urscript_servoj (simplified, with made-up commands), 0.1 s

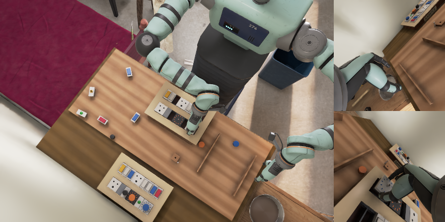R joints 88 26 -79 98 78 -103 126, 496 45 97, 0 0 -100, 100 0 0, 26, tips 12 12 104, 13 64 105, 5 38 53. L joints 69 92 -63 113 88 -64 65, 512 351 170, 0 0 -100, -100 1 0, 36, tips 13 -6 104, 13 -73 105, 5 -37 63. Torso joints 256. Base. Camera 708 57 1107, -20 -13 -97, -55 83 0
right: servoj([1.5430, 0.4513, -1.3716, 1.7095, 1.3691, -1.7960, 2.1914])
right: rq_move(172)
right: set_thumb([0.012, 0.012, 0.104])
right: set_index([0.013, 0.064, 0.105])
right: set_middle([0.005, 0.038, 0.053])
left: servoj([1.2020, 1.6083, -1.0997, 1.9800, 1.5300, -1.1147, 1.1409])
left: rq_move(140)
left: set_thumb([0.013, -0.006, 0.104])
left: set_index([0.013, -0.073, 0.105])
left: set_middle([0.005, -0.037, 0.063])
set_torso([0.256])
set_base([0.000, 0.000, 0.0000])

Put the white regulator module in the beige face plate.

right: servoj([1.5393, 0.4505, -1.3739, 1.7098, 1.3640, -1.7942, 2.1924])
right: rq_move(219)
right: set_thumb([0.013, 0.026, 0.102])
right: set_index([0.014, 0.051, 0.103])
left: set_middle([0.005, -0.036, 0.063])
set_base([0.000, 0.000, 0.0001])
